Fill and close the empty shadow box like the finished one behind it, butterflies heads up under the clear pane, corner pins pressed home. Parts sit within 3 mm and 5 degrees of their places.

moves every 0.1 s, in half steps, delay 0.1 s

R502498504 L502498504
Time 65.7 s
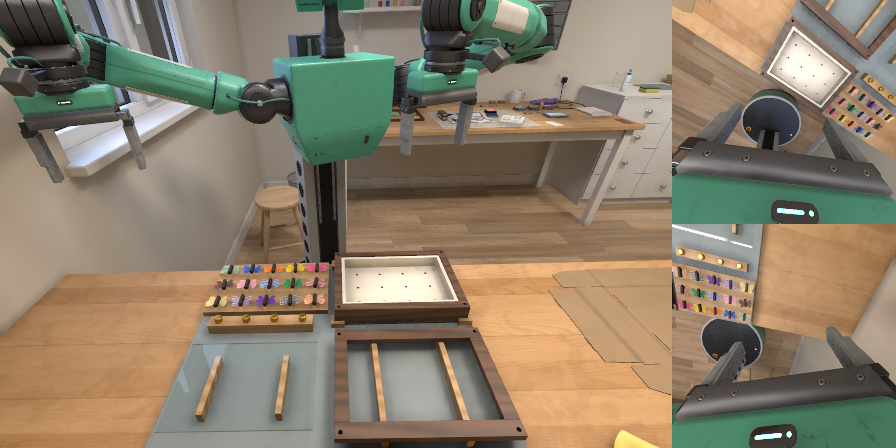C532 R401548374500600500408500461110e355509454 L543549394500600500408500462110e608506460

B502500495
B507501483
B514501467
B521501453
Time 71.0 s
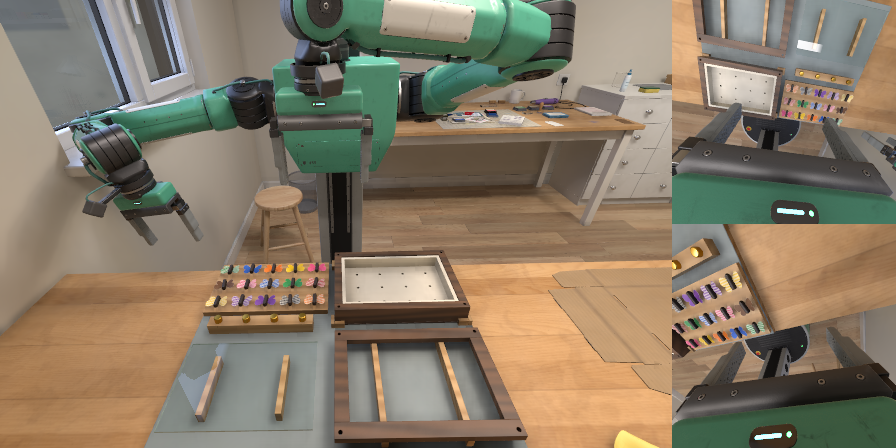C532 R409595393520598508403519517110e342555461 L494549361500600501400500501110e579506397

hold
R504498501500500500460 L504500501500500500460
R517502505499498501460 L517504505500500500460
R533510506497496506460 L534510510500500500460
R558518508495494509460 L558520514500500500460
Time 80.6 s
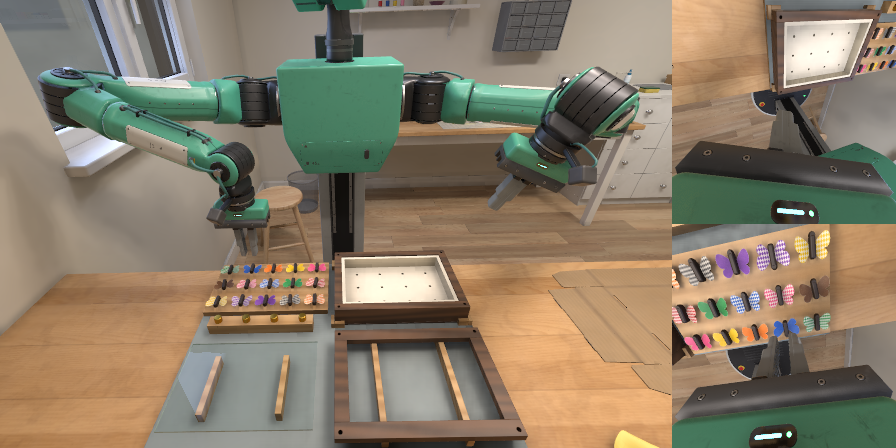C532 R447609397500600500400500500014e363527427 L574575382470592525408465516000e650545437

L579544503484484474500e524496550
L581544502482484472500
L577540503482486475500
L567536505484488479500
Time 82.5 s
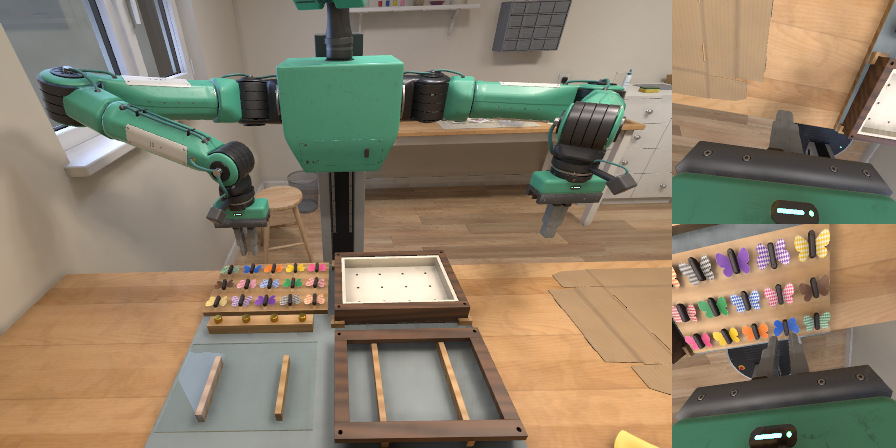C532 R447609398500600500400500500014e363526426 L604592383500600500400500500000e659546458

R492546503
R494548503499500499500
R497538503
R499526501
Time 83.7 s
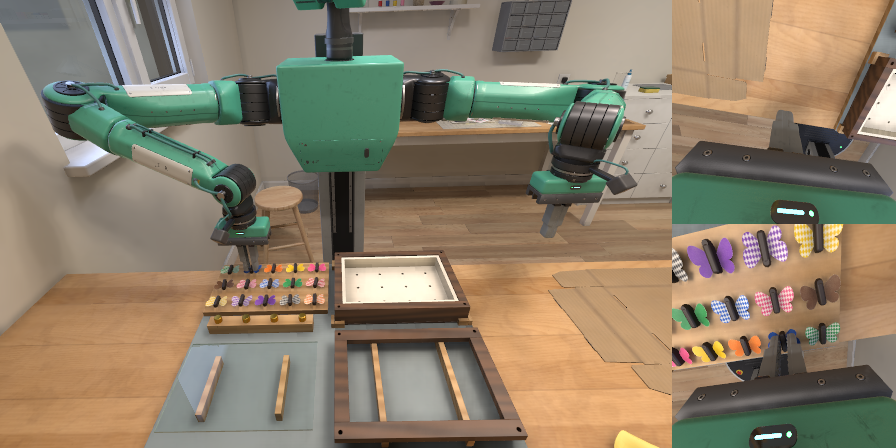C532 R446620398500600500400500500010e363533425 L604592383500600500400500500000e659546458

hold
hold
R499486501500500500497e503488500
R499468501
R506448500499496501500
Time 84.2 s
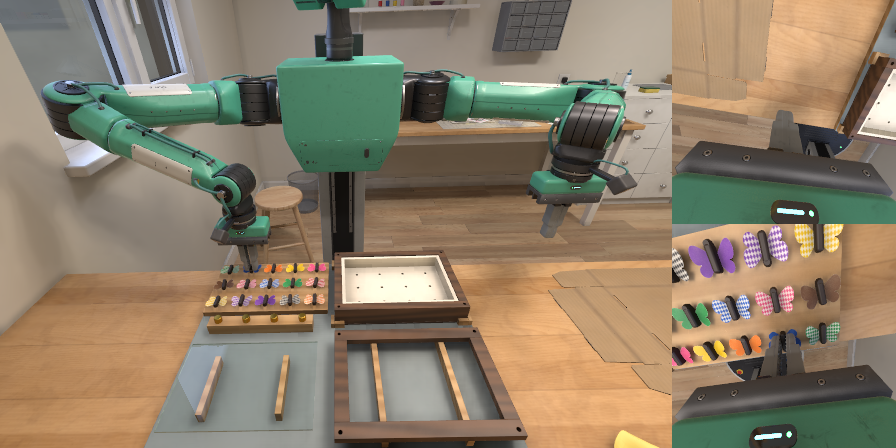C532 R446619398500600500400500500007e363532425 L604592383500600500400500500000e659546458

R517436497500486500500
R548450490500458500500
R580470479500430500500e566472436
R598488474500416500500
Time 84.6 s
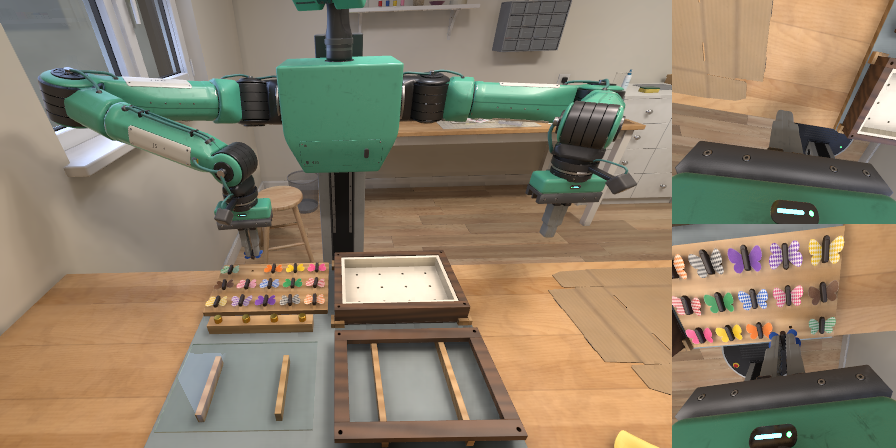C532 R450608397500600499401500485007e366526423 L604592383500600500400500500000e659546458

R601498474500412500500
R598500477500410500500
R598500477500410500500e597504438
R597500476500412500500e595504446
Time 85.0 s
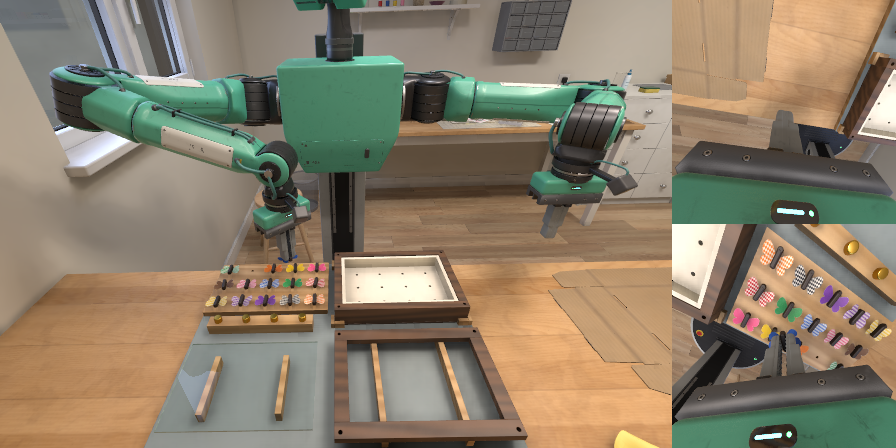C532 R472607391500600500431500427007e385524407 L604593383500600500400500500000e659546458

R598500474499412499500e593510453
R598500474499412499500e594516459
R600500476500410500500e594516465 L499496501
R600500476500410500500e597518470
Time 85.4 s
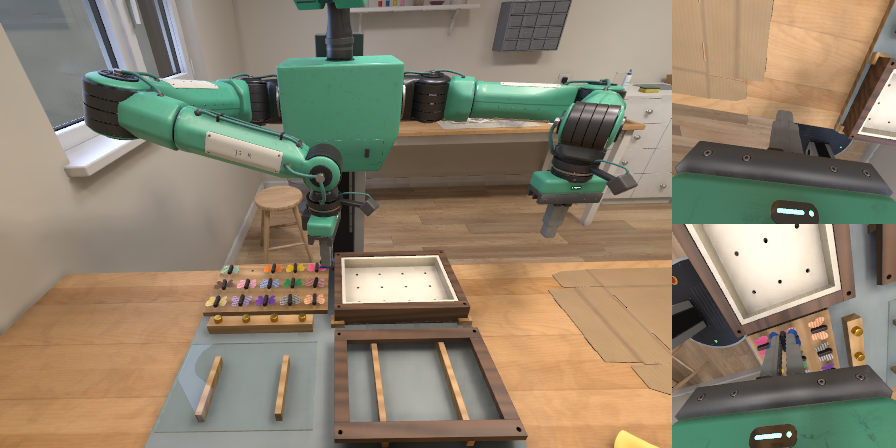C532 R494607385499600500491500400007e406526396 L604592383500600500400500500000e659545458

R600500476500410497500e594522476
R597500476500412497500e591522482
R595500474499412499500e596526486
R598500474499412499500e596528491
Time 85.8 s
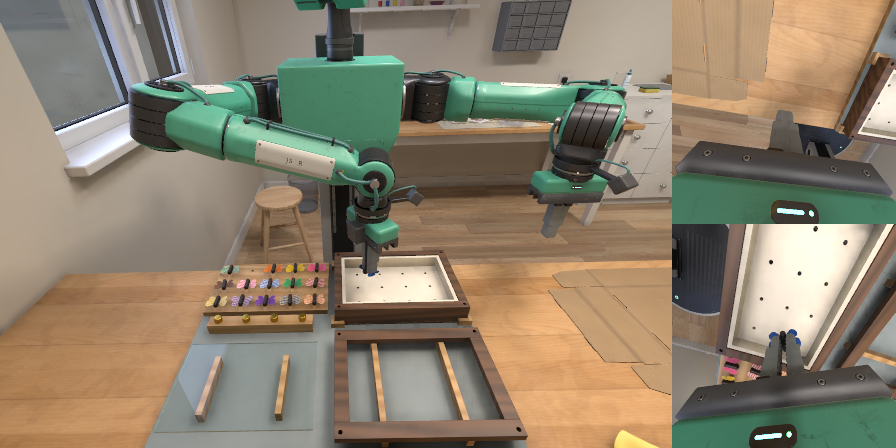C532 R517607379500600500556500417007e427530390 L604592383500600500400500500000e659546458

R598500474499412499500e599526497
R591500476499416499500e593524503
R580498479499424499500e584518507
R559498484499442499500
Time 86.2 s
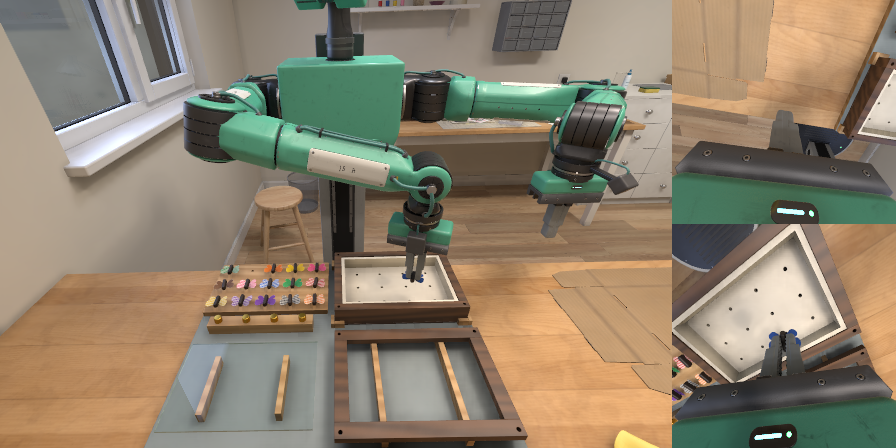C532 R538608373500600500595500468007e448535390 L604592383500600500400500500000e659546458

R538498489499462499500
R517500494499482499500
R503498500
hold
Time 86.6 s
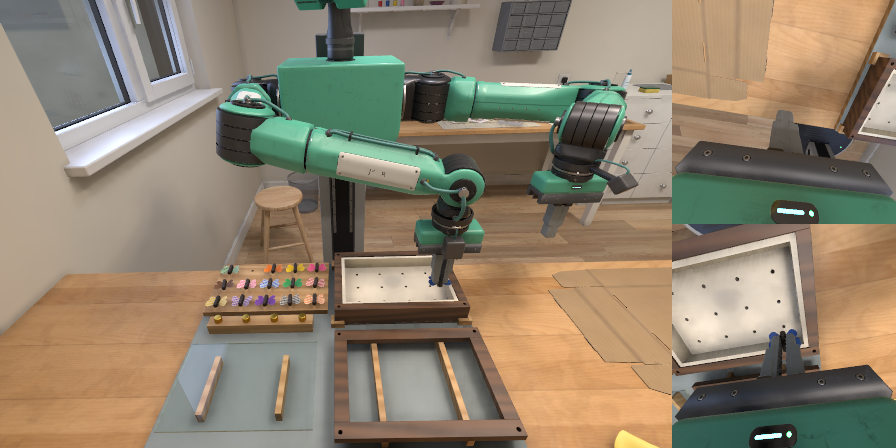C532 R548608370500600500600500499007e458538391 L604592383500600500400500500000e659546457

hold
hold
hold
R496518499500498500500
R494536500
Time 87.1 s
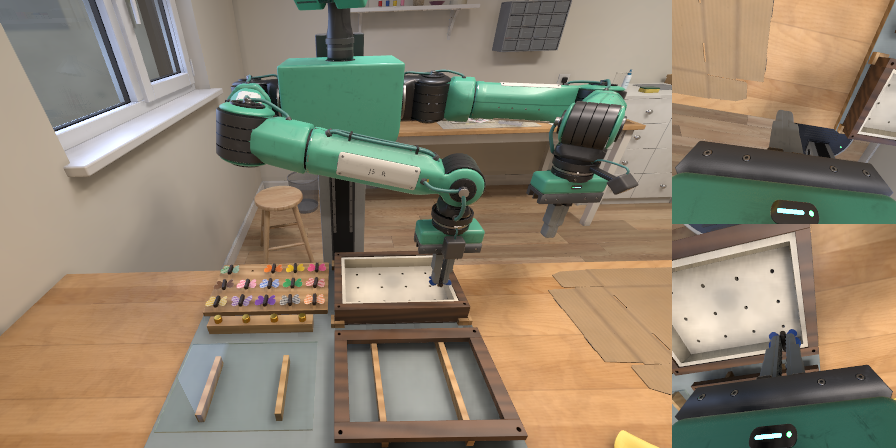C532 R548608370500600500600500499007e458537391 L604592383500600500400500500000e659546458

R496540502
R497532500
R499522501
R497514503
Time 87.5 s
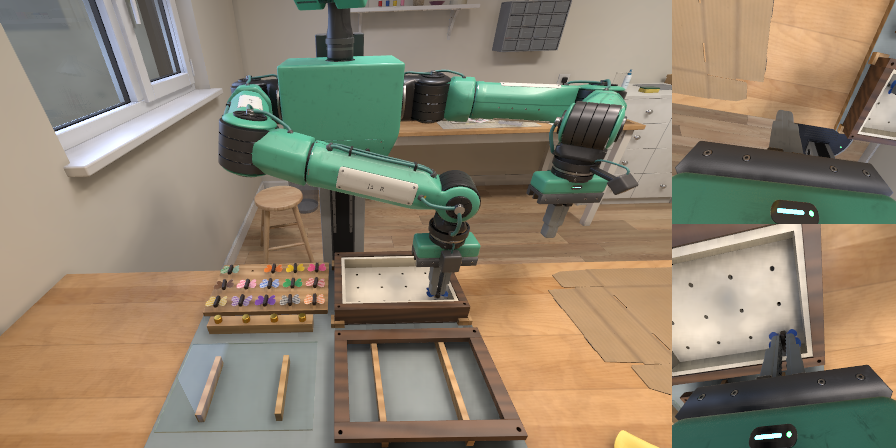C532 R548616369500600500600500500007e459542391 L604592383500600500400500500000e659546458

R497512503
R499510501
R499506501
hold
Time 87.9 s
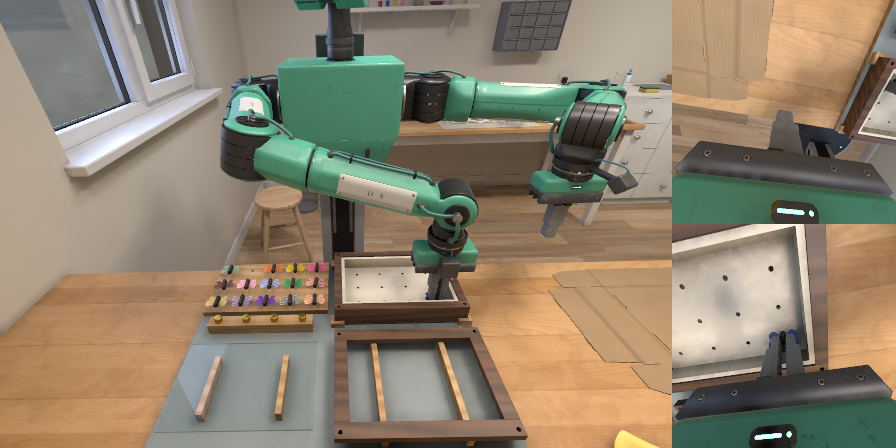C532 R548619370500600500600500500007e459545391 L604592383500600500400500500000e659546458

hold
R499498501500500500507
hold
hold
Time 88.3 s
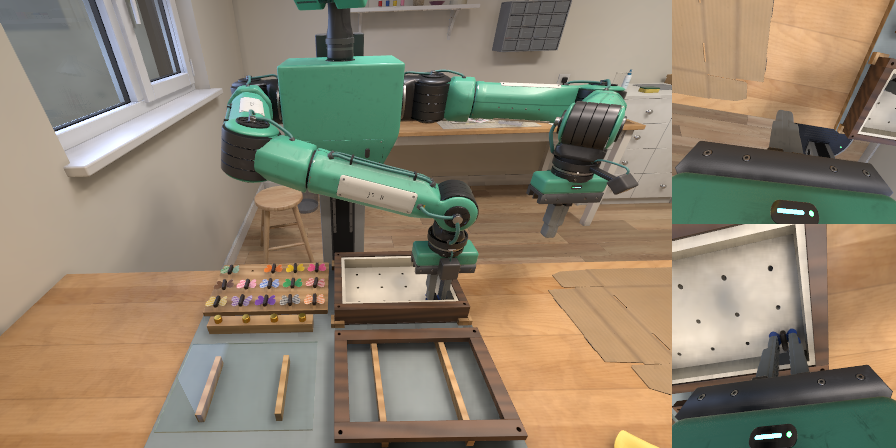C532 R548620369500600500600500500014e459545391 L604592383500600500400500500000e659546458

R497498503
R497496503
R499482501e503488500
R496466502e500476500 Le501498499
R484446502
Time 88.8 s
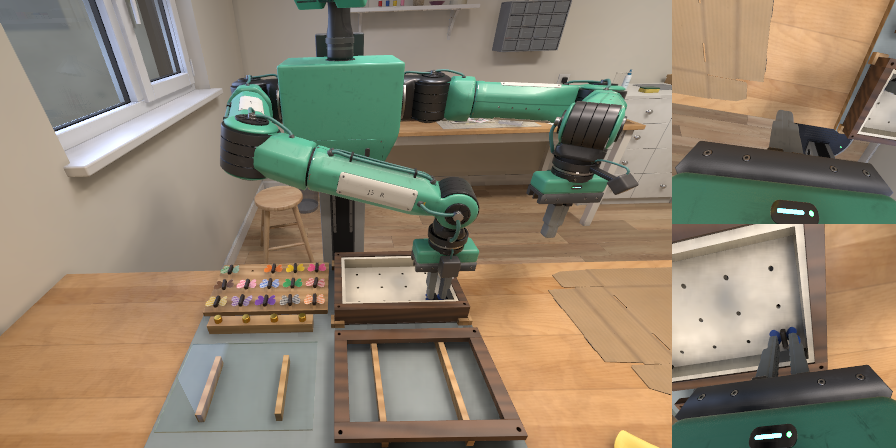C532 R548617369500600500600500500014e459544391 L604592383500600500400500500000e659545458

R468434502
R435450502
R408480504e413478493
R395496503500500500500
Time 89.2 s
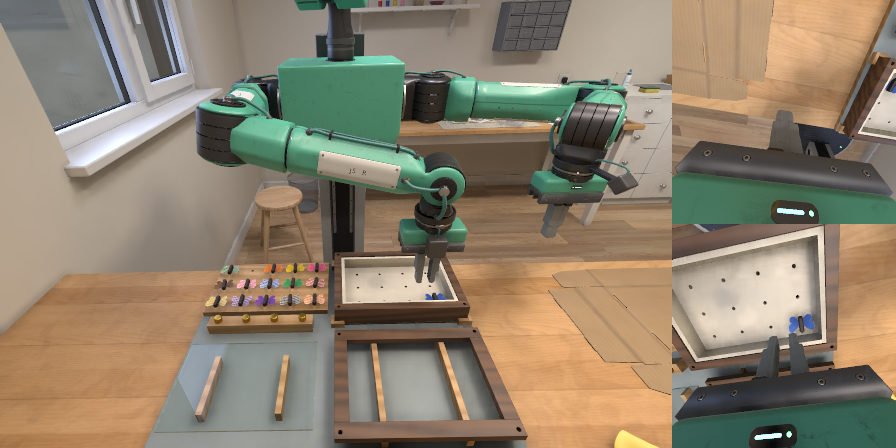C532 R538607370500600500600500500014e450537390 L604592383500600500400500500000e659545458

R393500503
R394500505
R394500505e404492511
R394500505
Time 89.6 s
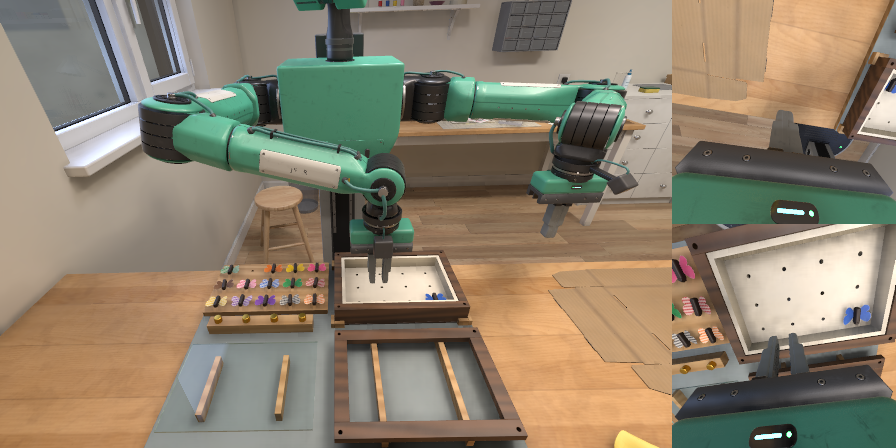C532 R517607370501600499600499500014e428534390 L604592383500600500400500500000e659545458

R394500505
R400502504
R410502503e423496526
R432500502
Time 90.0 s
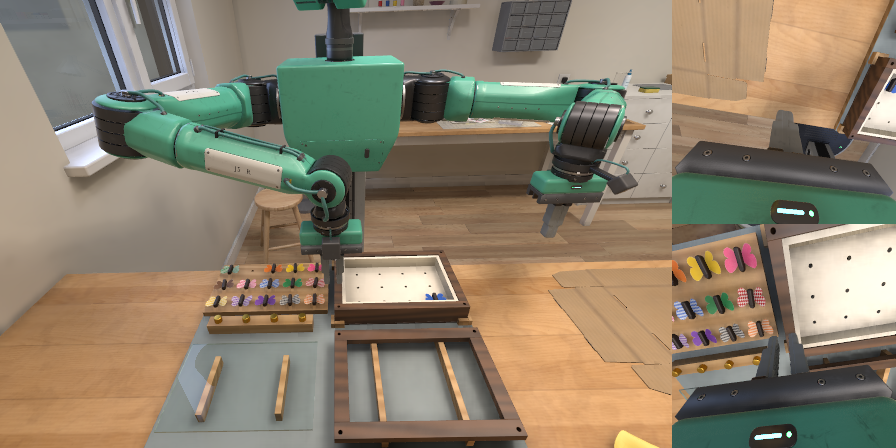C532 R492608371501600500600499500014e407533395 L604592383500600500400500500000e659545458

R453498503
R476500502
hold
hold
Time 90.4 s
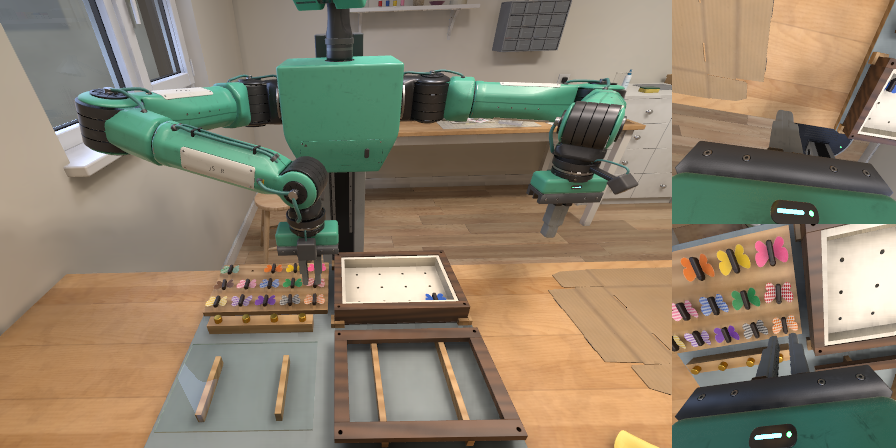C532 R484608371500600500600500500014e397533399 L604592383500600500400500500000e659545458

hold
R499524504
R500550506
R499554504
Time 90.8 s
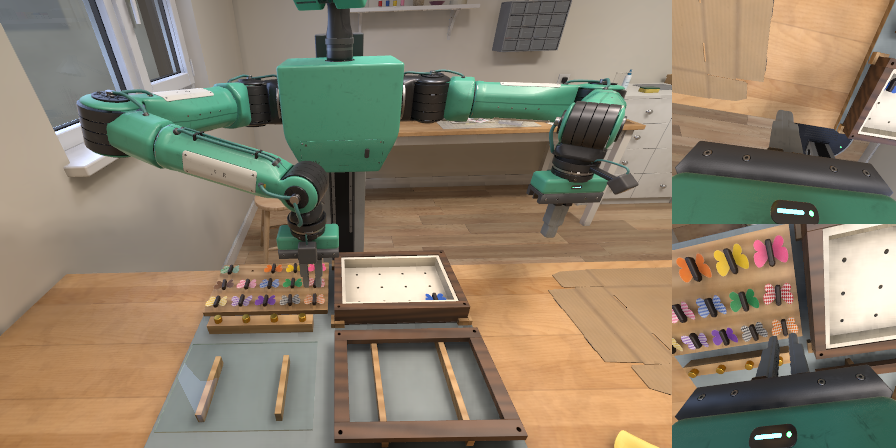C532 R484612372500600500600500500014e398534398 L604592383500600500400500500000e659545458

R499540501
R499526501497500500500
R499514501
hold
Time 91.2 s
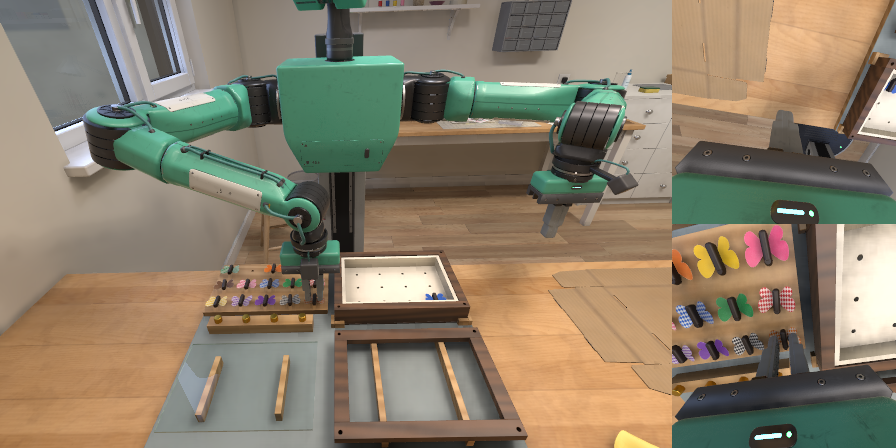C532 R484620372500600499600500500014e399539397 L604592383500600500400500500000e659545458

hold
R497498503500500500496
hold
R499498501500500500497
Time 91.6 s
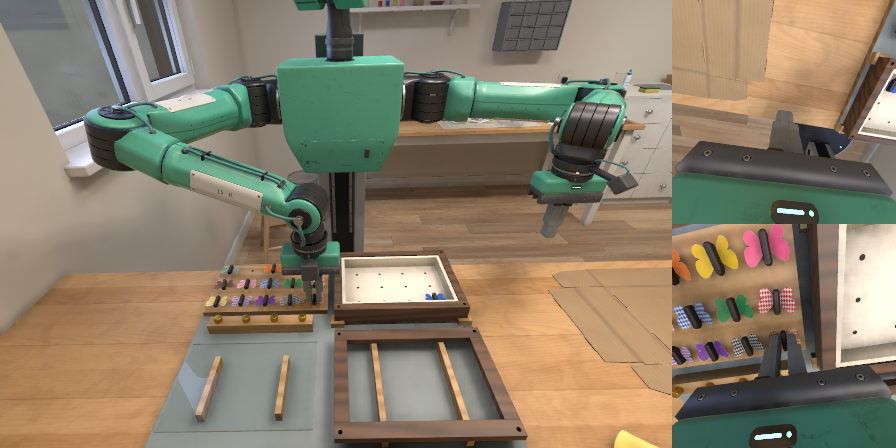C532 R484620372500600499600500500010e399540397 L604592383500600500400500500000e659545458

hold
hold
hold
R499484501500500500497e500490500
R500468503e499478501
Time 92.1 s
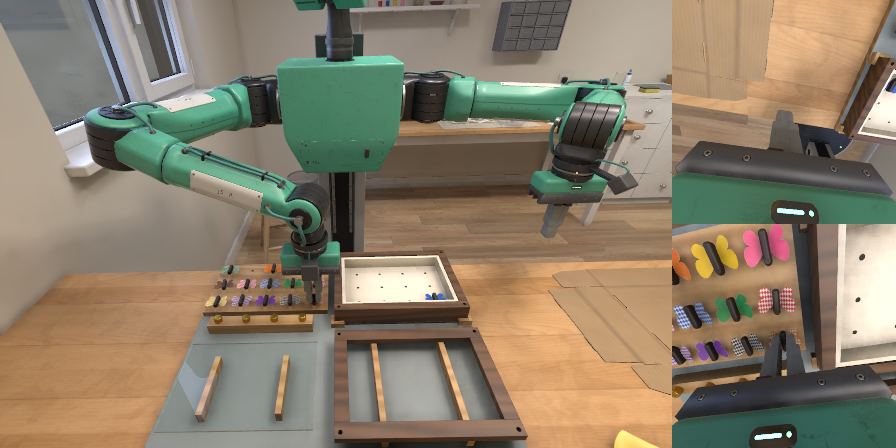C532 R484620372500600499600500500007e399540397 L604592383500600500400500500000e659545458

R506448503e501470501
R517436502e510470498
R550448500e545478485
R583472499e578492472
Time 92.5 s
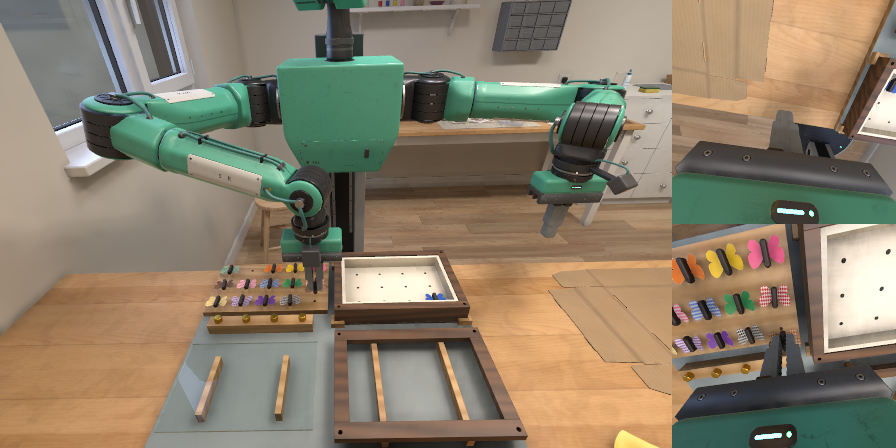C532 R486610372500600499600500500007e400534397 L604592383500600500400500500000e659545458

R600490498e594500470
R606498498e595506474
R603500498500500497500e600514479
R602500500e600514484
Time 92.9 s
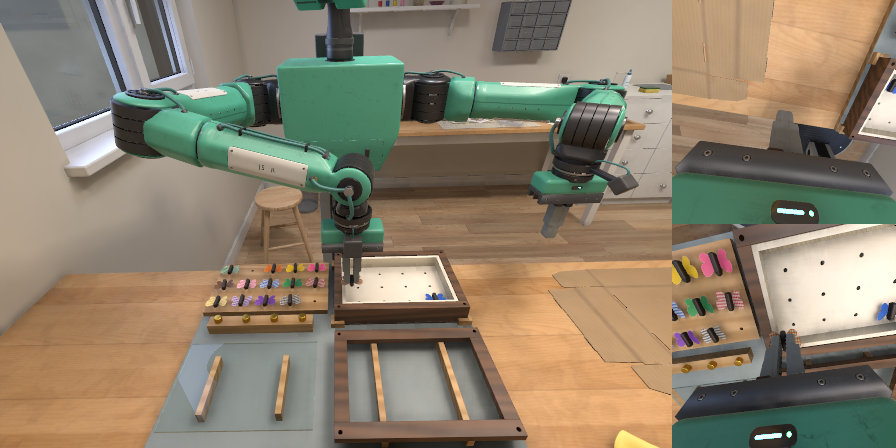C532 R507607371499600499600501500007e419533391 L604592383500600500400500500000e659545458

R596500500e600510490
R588500500e589508496
R566500499
R541500500
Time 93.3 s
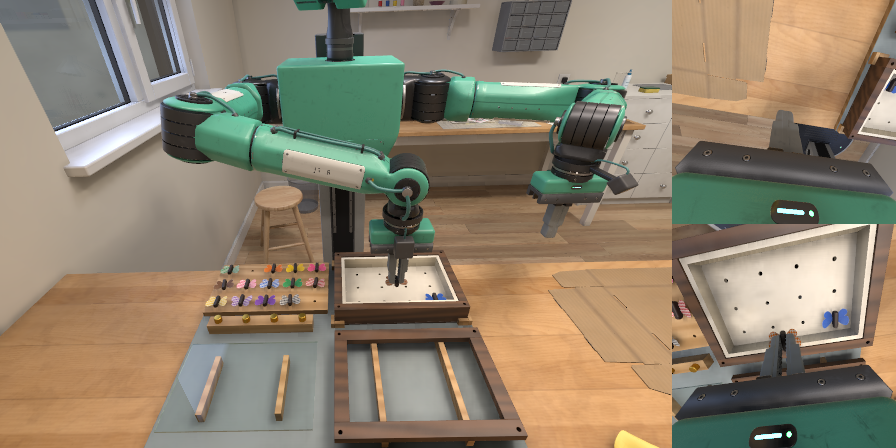C532 R529607370500600500600500500007e439535389 L604592383500600500400500500000e659545458

R518498501
hold
hold
hold
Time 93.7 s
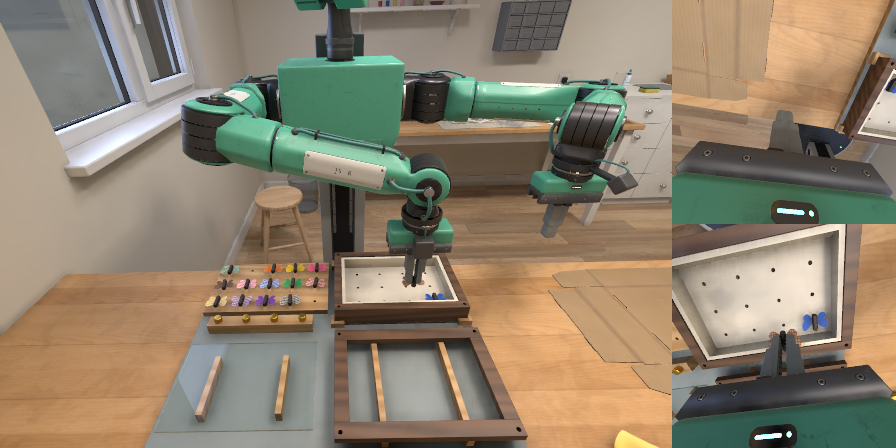C532 R535607370500600500600500500007e445536389 L604592383500600500400500500000e659545458

hold
hold
R496498502
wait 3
R497520503
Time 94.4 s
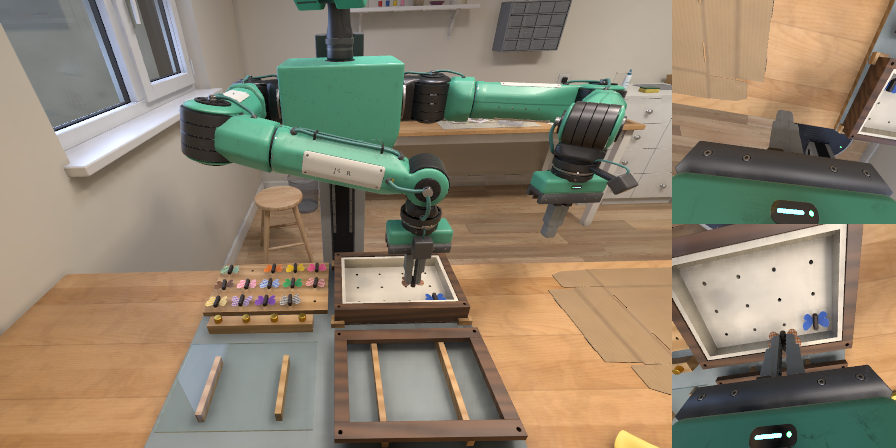C532 R534607370501600499600499500007e445536389 L604592383500600500400500500000e659545458

R497542503
R497544500
R497532500
R497522503
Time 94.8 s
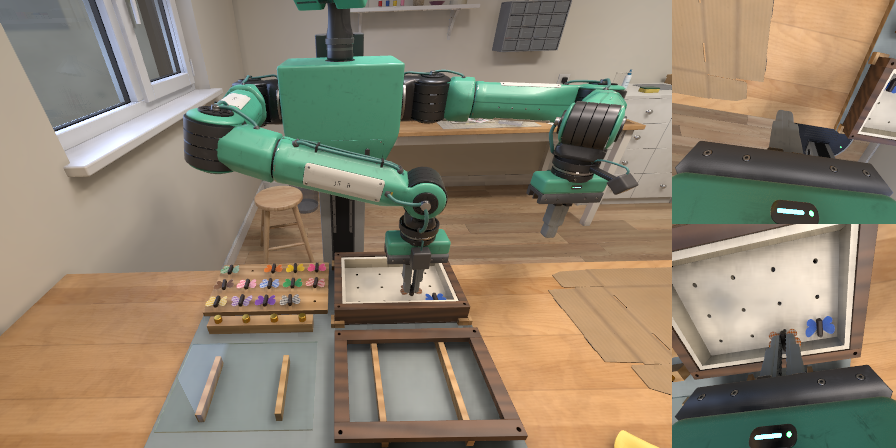C532 R534614370500600500600500500007e445540389 L604592383500600500400500500000e659545458

R499514504
R499512501
R499512501
hold
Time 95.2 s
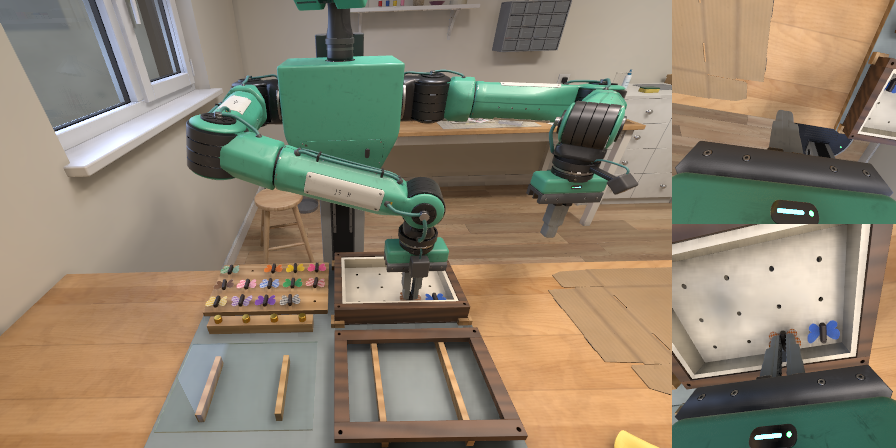C532 R534618370501600499600499500007e445543389 L604592383500600500400500500000e659545458

hold
hold
R497498503499500501507
Re504494501
R499498501
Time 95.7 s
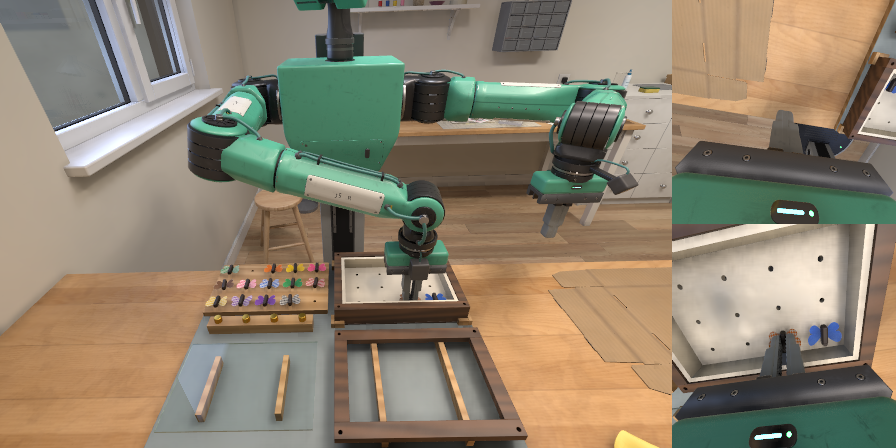C532 R534620370500600499600500500014e446543389 L604592383500600500400500500000e659545458

hold
R499490501
R497476503
R490454505
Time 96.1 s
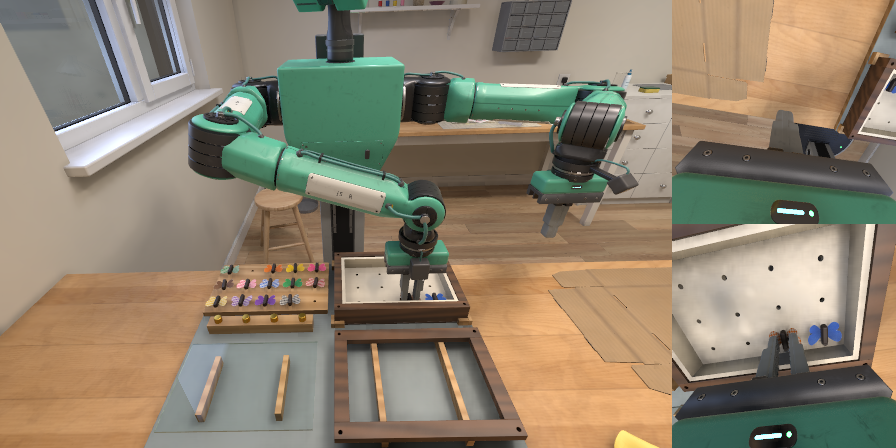C532 R534619370500600499600500500014e446542389 L604592383500600500400500500000e659546458

R478434506 L497498503
R452440510e449460502
R421468519e424472502
R400490524e407486506
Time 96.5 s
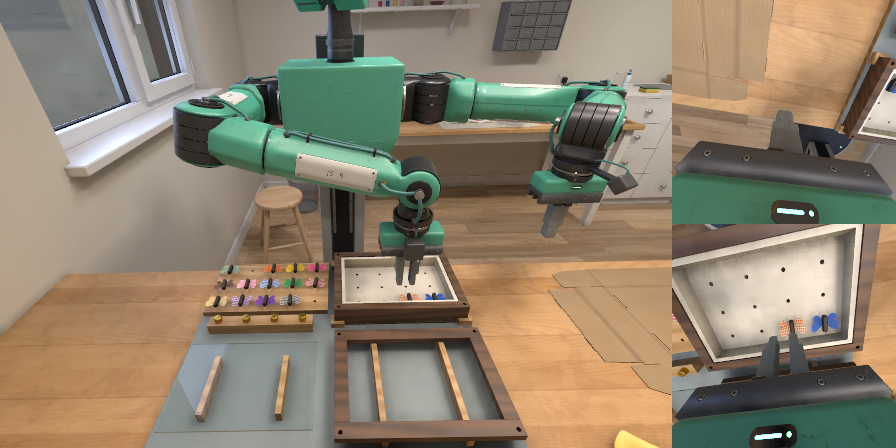C532 R531609371500600499600500500014e439535389 L604592383500600500400500500000e659545458

R393500526e401492511
R395500524e399496517
R396500526e399498523
R396500526e402496528
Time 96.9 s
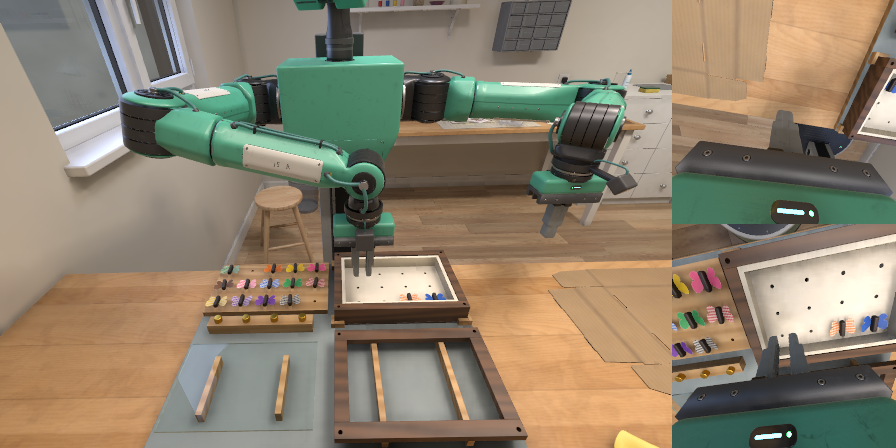C532 R507607376500600499600500500014e417532392 L604592383500600500400500500000e659545458

R393500526e405496534
R397500524e409498538
R403502524e411500542
R420502521e432502537
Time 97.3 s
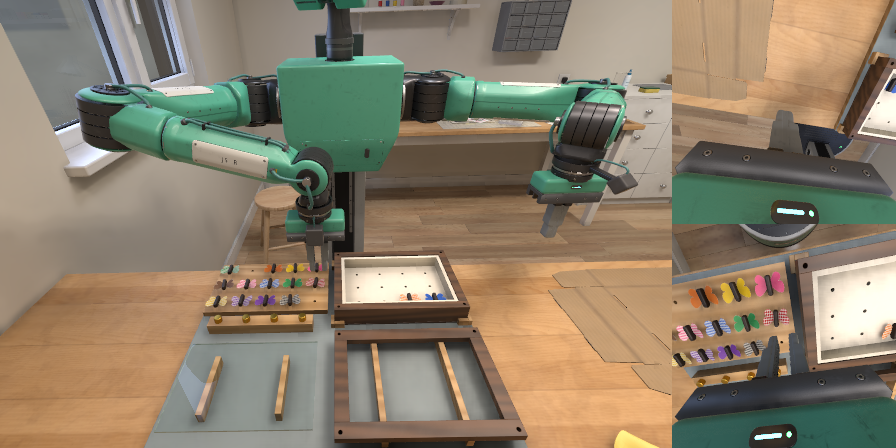C532 R485607381500600499600500500014e396531400 L604592383500600500400500500000e659545458

R442500514e451504528
R466500510e474504516
Re493500504
hold
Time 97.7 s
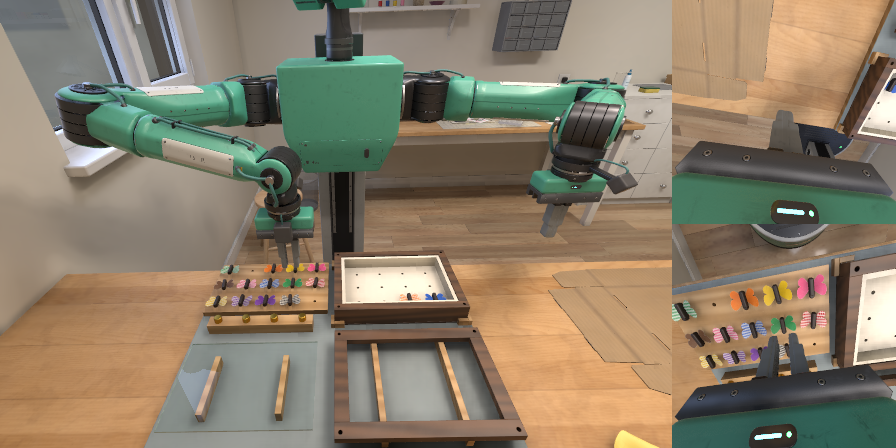C532 R471608385500600499600500500014e384532406 L604592383500600500400500500000e659545458

R499498501
hold
R499512501
R499540501
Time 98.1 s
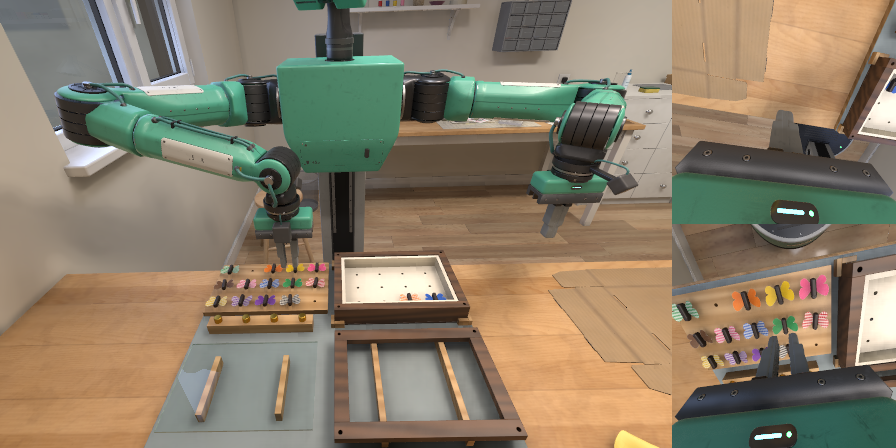C532 R471608385500600499600500500014e383531407 L604592383500600500400500500000e659545458

R500554503
R500546503
R497532503
R499520501
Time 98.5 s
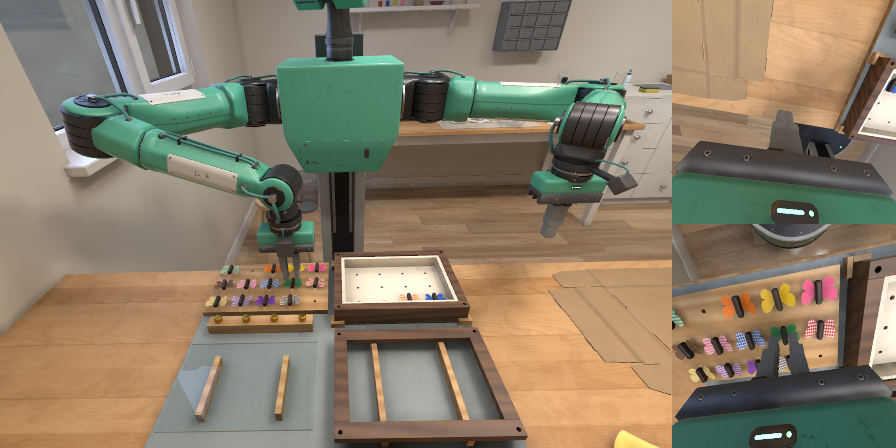C532 R471617385500600499600500500014e385537405 L604592383500600500400500500000e659545458

R499510501
hold
hold
R499498501500500500496
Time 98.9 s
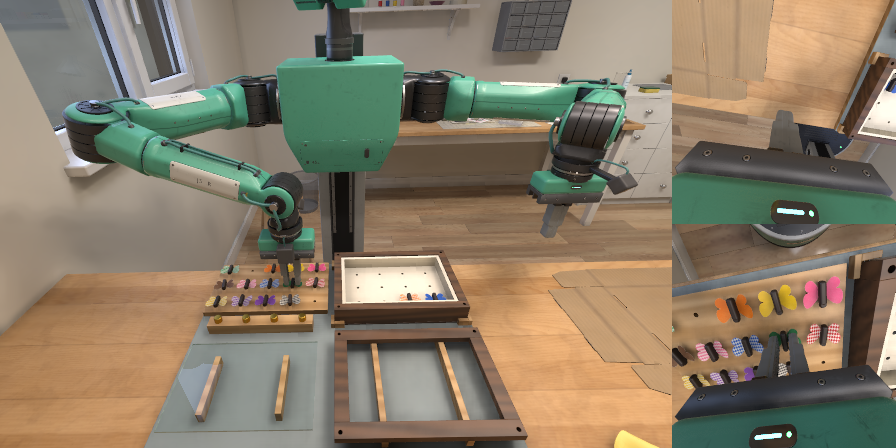C532 R471620385500600499600500500014e385539405 L604592383500600500400500500000e659545458

hold
R499498501500500500496
R499498501500500500497
hold
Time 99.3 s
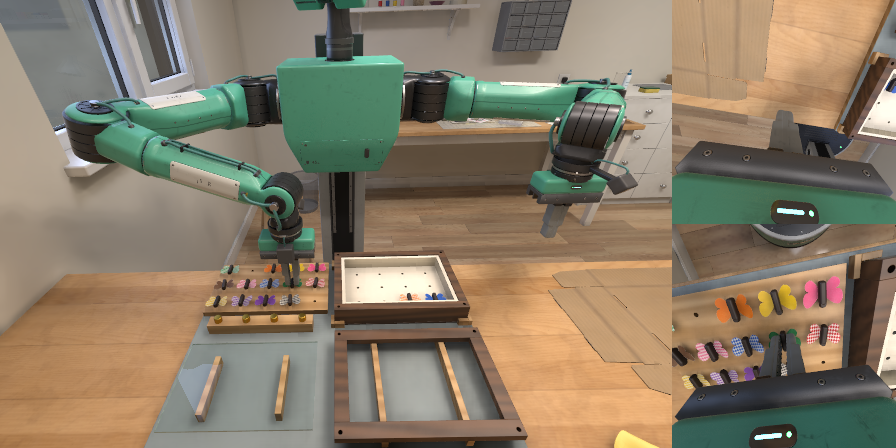C532 R471620385500600499600500500007e385539405 L604592383500600500400500500000e659545458

hold
R497498503500500500497
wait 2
R499484501
R500466500e501478501
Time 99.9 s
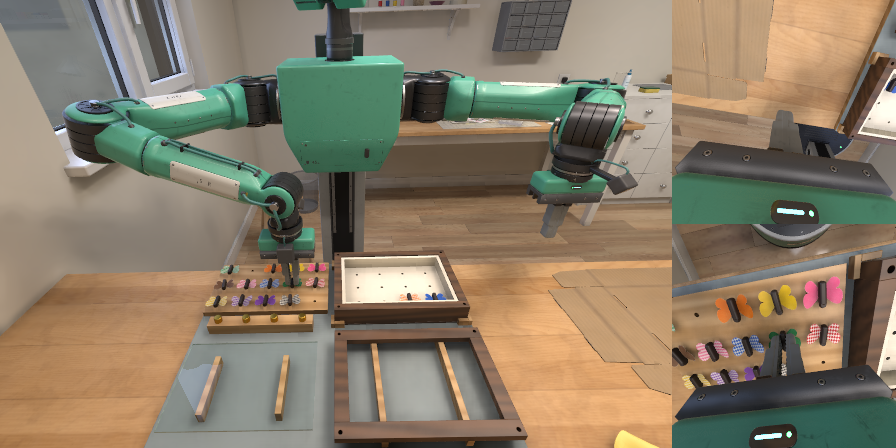C532 R471620385500600499600500500007e385539405 L604592383500600500400500500000e659545458

R506446500e501468501
R520434497e513466495
R552448486e542476476
R586476476e579494457
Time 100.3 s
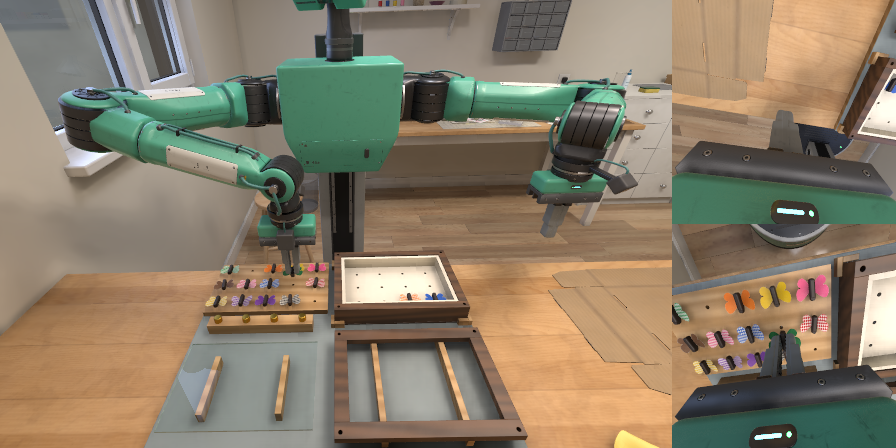C532 R473610384500600499600500500007e386532405 L604592383500600500400500500000e659545458

R600494473500500500500e593502453
R601500471e596506459
R601500471e599508464
R600500473e600510470
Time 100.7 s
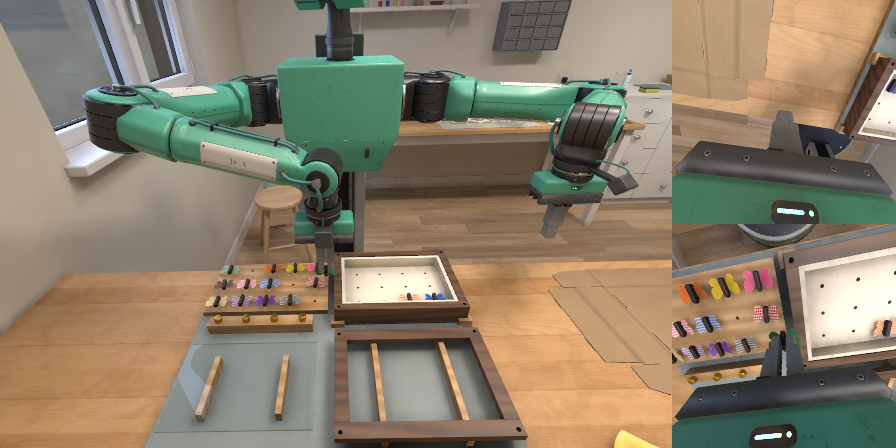C532 R494607378499600499600501500007e405532395 L604592383500600500400500500000e659545458

R595500474e596508477
R587500478e590512483
R566500482e563512491
R542500487e542506496
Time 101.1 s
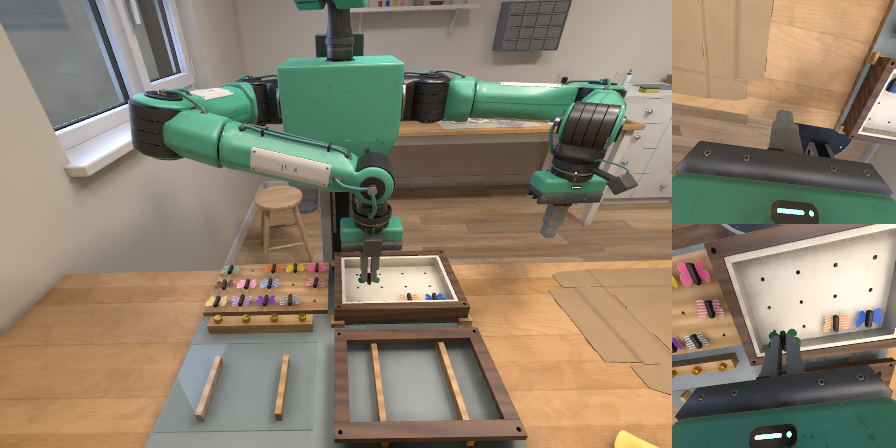C532 R515607372499600500600501500007e426533390 L604592383500600500400500500000e659545458

R518498495
R503498500499500499500
hold
hold
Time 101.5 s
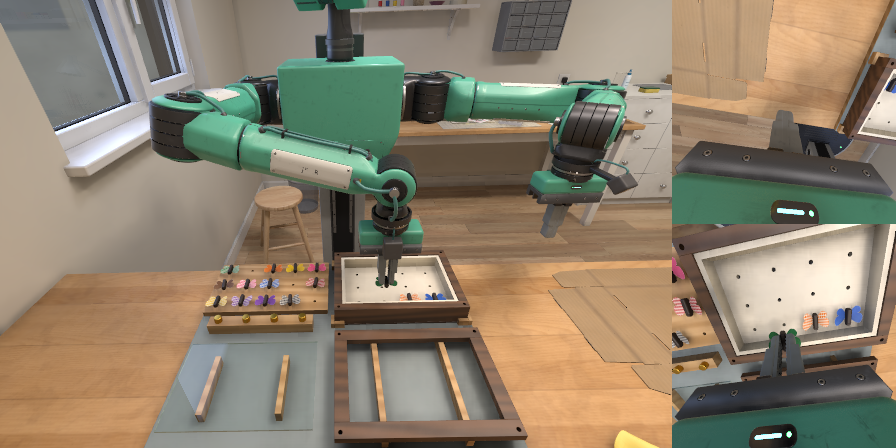C532 R521607370500600499600500500007e432534390 L604592383500600500400500500000e659545458

R499520501
R499542501
R497544503
R497532503500500497500
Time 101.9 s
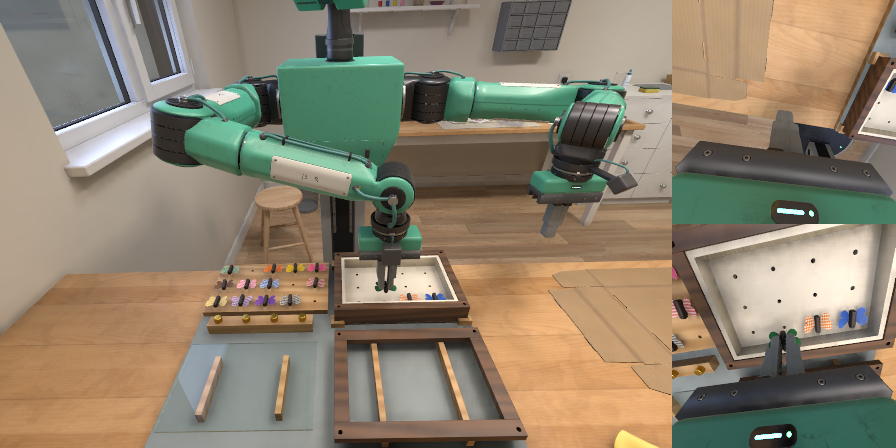C532 R521612370500600499600500500007e432537389 L604592383500600500400500500000e659545458

R497522503
R497516503
R499512501
R499512501
